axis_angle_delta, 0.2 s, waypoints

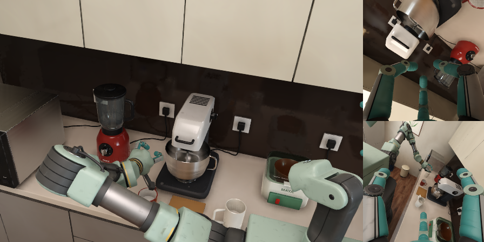R 324 -116 608, -6 95 -30, 100 4 -5, 142, tips 0 -82 147, 71 41 147, -71 41 147. L 444 508 306, 95 1 -32, -30 37 -88, 35, tips 0 32 145, 19 -11 143, -19 -11 143. Camera -455 176 1031, 83 21 -52, 28 -96 6

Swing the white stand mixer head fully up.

right position: 0.0 0.0 0.0; rotation: 0.74 -0.59 0.33 0.1
left position: 2.1 -2.5 -2.3; rotation: 0.84 -0.52 -0.15 16.9; gripper: 5.6; thumb: 0.0 0.4 0.2; index: 1.3 -0.7 0.4; middle: -1.2 -0.7 0.4
